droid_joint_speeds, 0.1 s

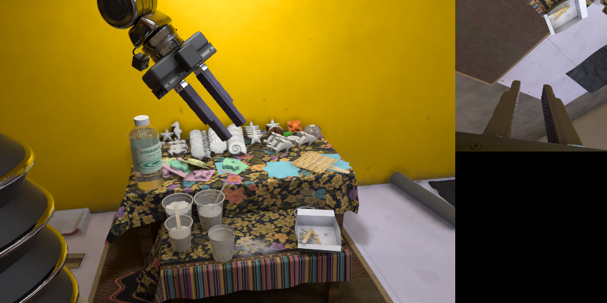R joints 9 65 109 -117 34 26, 549 -218 543, 27 -55 -79, 94 -5 35, 32. Camera 38 -631 803, 70 58 -43, 62 -78 -4

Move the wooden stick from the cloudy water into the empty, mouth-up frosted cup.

[0.01, 0.11, -0.19, 0.10, -0.61, 0.36, 0.75]
